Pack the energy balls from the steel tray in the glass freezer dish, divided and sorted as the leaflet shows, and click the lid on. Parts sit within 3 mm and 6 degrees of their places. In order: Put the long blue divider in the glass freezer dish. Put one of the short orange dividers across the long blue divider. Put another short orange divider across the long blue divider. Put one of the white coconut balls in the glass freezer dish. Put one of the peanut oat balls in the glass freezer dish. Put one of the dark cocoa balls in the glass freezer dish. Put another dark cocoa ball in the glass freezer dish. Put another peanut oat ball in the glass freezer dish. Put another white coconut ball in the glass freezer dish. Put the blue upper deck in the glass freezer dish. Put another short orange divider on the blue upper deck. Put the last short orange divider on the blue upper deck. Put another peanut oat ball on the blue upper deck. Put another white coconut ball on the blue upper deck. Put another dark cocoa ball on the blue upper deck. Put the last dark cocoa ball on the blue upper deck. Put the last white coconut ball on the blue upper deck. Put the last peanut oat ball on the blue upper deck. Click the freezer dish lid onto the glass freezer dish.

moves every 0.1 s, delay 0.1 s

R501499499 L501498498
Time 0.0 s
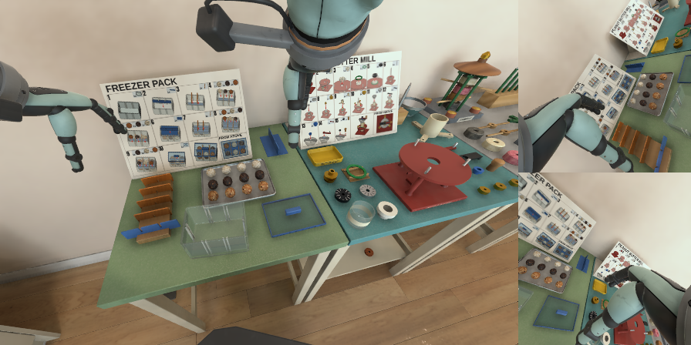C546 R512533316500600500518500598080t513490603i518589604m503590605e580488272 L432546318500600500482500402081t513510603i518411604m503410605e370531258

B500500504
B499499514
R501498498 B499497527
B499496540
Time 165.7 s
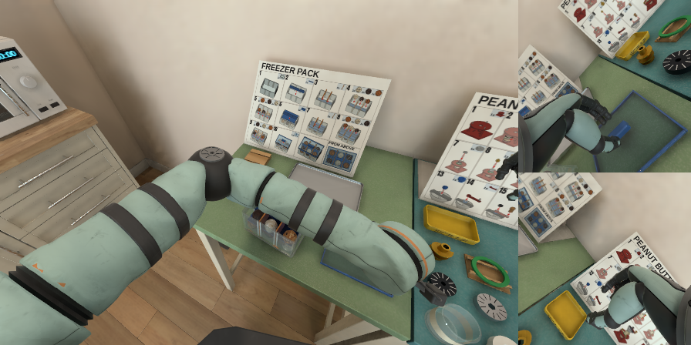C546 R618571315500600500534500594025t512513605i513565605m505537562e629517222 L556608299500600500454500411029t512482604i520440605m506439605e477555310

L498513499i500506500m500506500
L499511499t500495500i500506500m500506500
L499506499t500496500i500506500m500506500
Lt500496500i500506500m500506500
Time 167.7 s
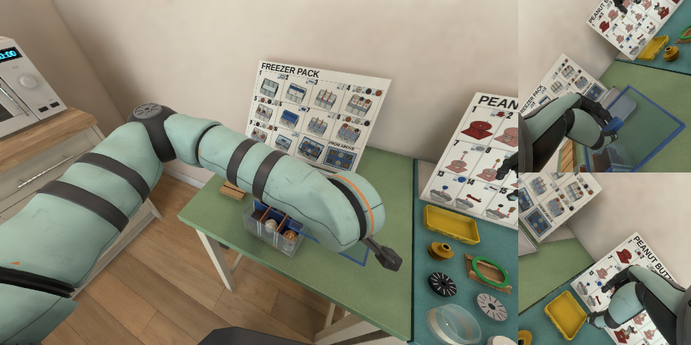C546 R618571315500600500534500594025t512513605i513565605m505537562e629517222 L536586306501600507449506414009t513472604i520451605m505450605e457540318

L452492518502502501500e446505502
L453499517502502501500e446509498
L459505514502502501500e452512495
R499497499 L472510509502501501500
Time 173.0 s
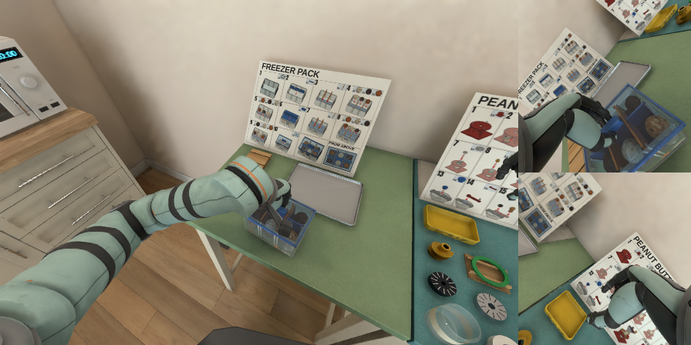C546 R618571316500600500534500594025t512513605i513565605m505537562e629517222 L508595319500600502445502417016t513475603i521447605m505446605e430586306

L495464498t500503500i499497500m500497500
L489464497t500499500m500501500
L479465497e484469510
L469468497e474473504
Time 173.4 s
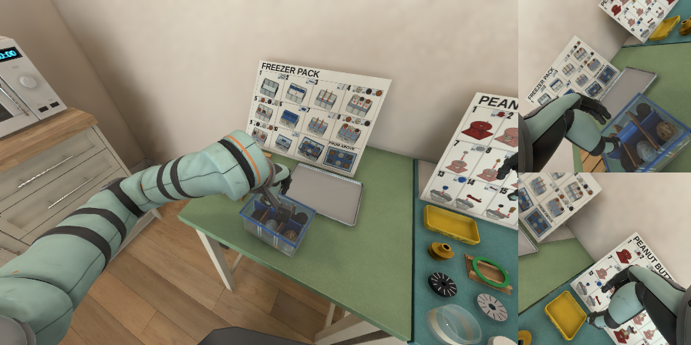C546 R618571315500600500534500594025t512513605i513565605m505537562e629517222 L506581319500600503445502417031t513483604i520439605m505439605e429573312

L462474497e465478497
L458481496e461486491
L455487495e459494484
L458492496e461500481
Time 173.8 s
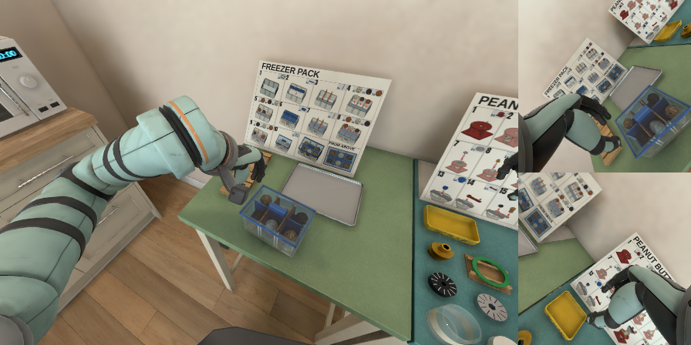C546 R618571315500600500534500594025t512513605i513565605m505537562e629517221 L491570317500600503445503417029t513481604i520439605m505440605e414563311

L469497497e472503483
L480500498e482505488
L484501498499500501500e489508490
L483502495497499503500e512534495
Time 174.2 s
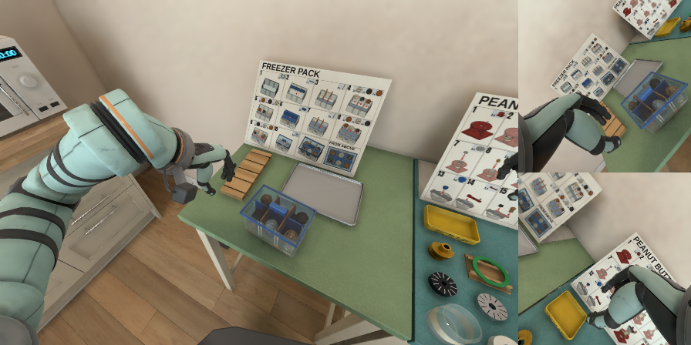C546 R618571315500600500534500594025t512513605i513565605m505537562e629517222 L477568316500600503445503417029t513481604i520439605m505440605e402564304

L484501499499500501500e532554496
L489502503e523541494
L494502502501500500500
hold
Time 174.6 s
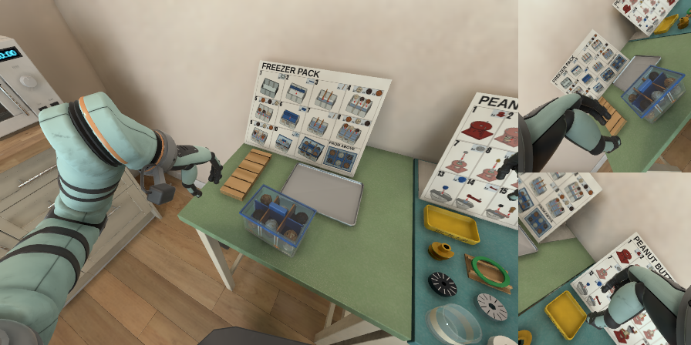C546 R618571315500600500534500594025t512513605i513565605m505537562e629517222 L471569316500600501445501417029t513481604i520439605m505440605e408580301

hold
hold
hold
hold
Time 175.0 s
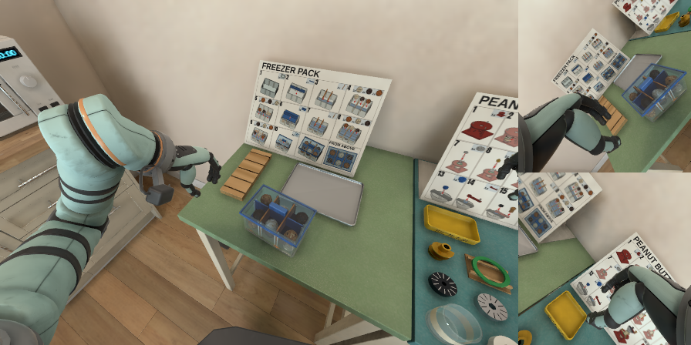C546 R618571315500600500534500594025t512513605i513565605m505537562e629517222 L471570316500600502445501417029t513481604i520439605m505440605e409581301

hold
L500499499
hold
hold
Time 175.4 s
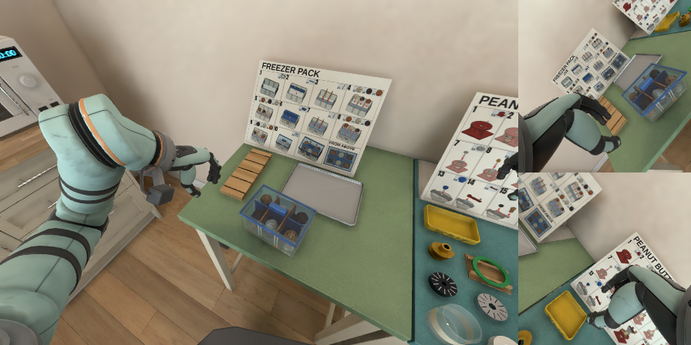C546 R618571315500600500534500594025t512513605i513565605m505537562e629517222 L471570316500600502445501417029t513481604i520439605m505440605e409580301

hold
hold
hold
hold
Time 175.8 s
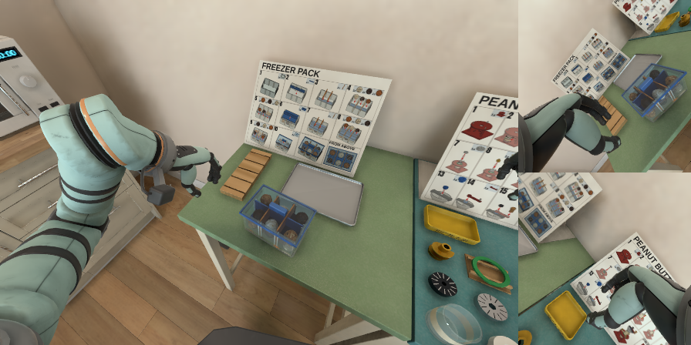C546 R618571315500600500534500594025t512513605i513565605m505537562e629517222 L471570316500600502445501417029t513481604i520439605m505440605e409580301

done
